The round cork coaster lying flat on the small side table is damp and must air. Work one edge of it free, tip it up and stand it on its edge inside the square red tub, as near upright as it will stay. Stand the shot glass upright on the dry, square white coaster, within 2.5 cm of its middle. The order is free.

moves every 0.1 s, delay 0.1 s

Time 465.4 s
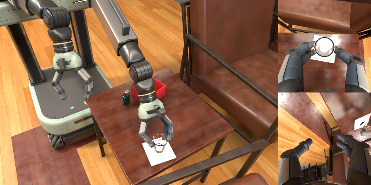C544 R448625379511592463599486496066t500458645i512541646m488541647e423564418 L518657356525584452412500453039t500528645i512471647m488474647e491596406

L500504500t500492498i500507498m500506498
Lt500497500i500502500m500502500
Lt500501500i500499500m500499500
Lt500503500i500497500m500497500
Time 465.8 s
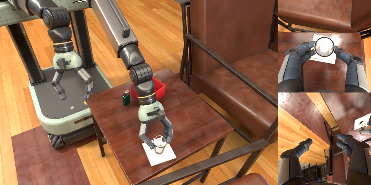C544 R447625379511592463599486496066t500458645i512541646m488541647e423564418 L518659356525584452412500453040t500529645i512471647m488473647e491598406

Lt500505500i500495500m500495500
Lt500509500i500491500m500490500
Lt500507500i500494500
Lt500504500i500497500m500494500
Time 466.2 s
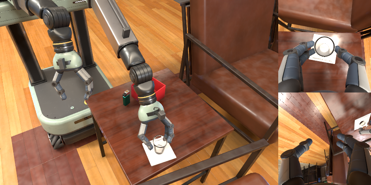C544 R447625379511592463599486496066t500458645i512541646m488541647e423564418 L518659356525584452412500453053t500536645i512464647m488467647e491598406

Lm500498500
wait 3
L499496501t500511500i500489500m500489500
L499492502
L498484503
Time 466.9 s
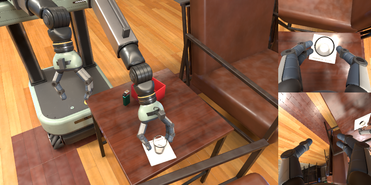C544 R447625379511592463599486496066t500458645i512541646m488541647e423564418 L518659356525584452412500453061t500540646i512461647m488461647e491598406

L498476505t500504500
L499465508t500508500i500492500m500492500
L500457513
L503452520
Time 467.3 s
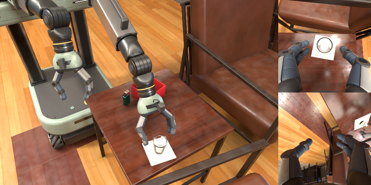C544 R447625379511592463599486496066t500458645i512541646m488541647e423564418 L517650358525584452412500453085t500552646i512449647m488450647e491592408

L504452525
L505461524
L504472519
L503485511
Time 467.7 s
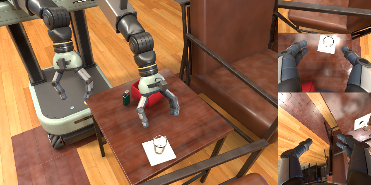C544 R447625379511592463599486496066t500458645i512541646m488541647e423564418 L519635366525584452412500453092t500555646i512446647m488446647e491579415

hold
L500497501
hold
hold
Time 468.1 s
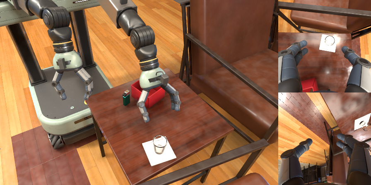C544 R447625379511592463599486496066t500458645i512541646m488541647e423564418 L519633368525584452412500453092t500555646i512446647m488446647e491576418

hold
hold
hold
hold
